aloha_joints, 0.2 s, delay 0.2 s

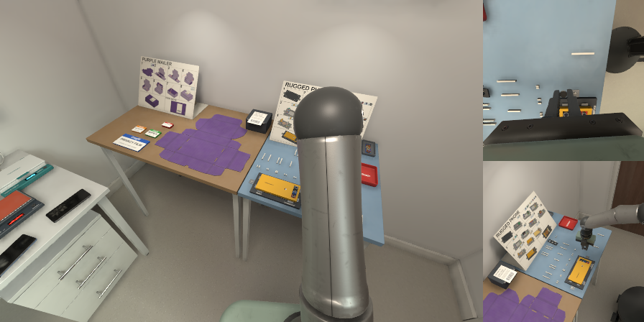R joints -15 36 -34 107 28 45 71, 526 -100 60, 0 0 -100, -96 27 0, 13. Torso joints 526. Base. Camera 14 156 691, 71 5 -70, 7 -100 0
[-0.262, 0.633, -0.600, 1.873, 0.490, 0.784, 1.237, 0.12, 0.526, 0.000, 0.000, 0.000]

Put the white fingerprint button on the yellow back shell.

[-0.442, 0.638, -0.595, 1.890, 0.502, 0.767, 1.407, 0.07, 0.527, 0.000, 0.000, 0.000]
